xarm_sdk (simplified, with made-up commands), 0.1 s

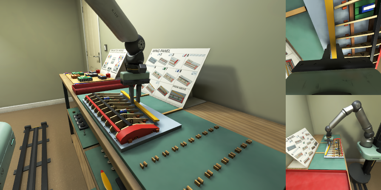R 557 60 49, 0 0 -100, -99 16 0, 17. Camera 265 -420 250, 54 78 -30, 82 -57 1
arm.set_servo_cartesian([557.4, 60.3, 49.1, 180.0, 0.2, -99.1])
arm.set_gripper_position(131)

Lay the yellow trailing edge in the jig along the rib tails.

arm.set_servo_cartesian([557.4, 60.3, 46.1, 180.0, 0.2, -99.1])
arm.set_gripper_position(0)
